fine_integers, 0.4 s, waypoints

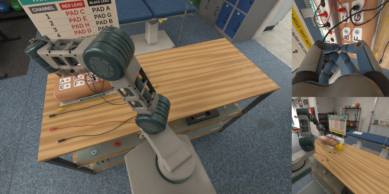R 619 355 1031, 57 7 -82, -51 81 -29, 10, tips 0 -17 157, 14 0 155, 0 12 155, -18 0 156. Base. Head -18 56. Camera 8 141 1527, 53 -17 -83, -31 -95 0
61857,35512,103099,-8097,24015,-1593,970,0,-1698,15671,1420,0,15455,0,1172,15467,-1845,0,15617,0,0,0,-3161,9745

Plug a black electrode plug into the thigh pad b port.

64394,33994,98700,-9622,23391,-3238,707,0,-1516,15579,1391,0,15449,0,1144,15460,-1397,0,15414,-2,5,-2,-3143,9741
